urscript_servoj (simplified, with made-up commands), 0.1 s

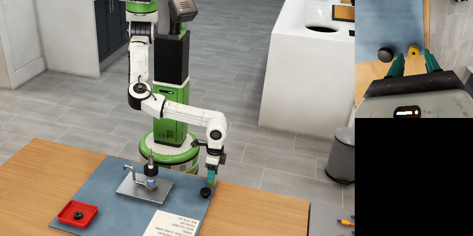R joints -14 65 -96 82 66 -82 7, 692 454 55, 0 0 -100, -100 -4 0, 52. Torso joints 560. Base. Camera 1951 704 1078, -82 -27 -51, -32 95 2
servoj([-0.2501, 1.1388, -1.6669, 1.4285, 1.1537, -1.4247, 0.1197])
rq_move(114)
set_torso([0.560])
set_base([0.000, 0.000, 0.0000])

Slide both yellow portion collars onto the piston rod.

servoj([-0.2530, 1.1334, -1.6692, 1.4188, 1.1499, -1.4183, 0.1153])
set_base([0.000, 0.000, -0.0001])
